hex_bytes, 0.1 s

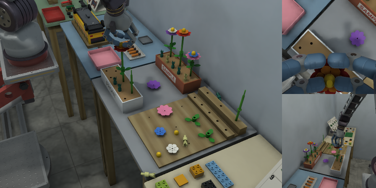R -65 513 913, 11 95 30, 94 0 -34, 1, tips 18 -11 128, 18 6 127, -18 14 130, -18 -13 130. Base. Camera 734, 0 64 77, 100 0 0

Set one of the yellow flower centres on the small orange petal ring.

800800800800800800E718007C080D80084D81A80084D8198007A681A800800800
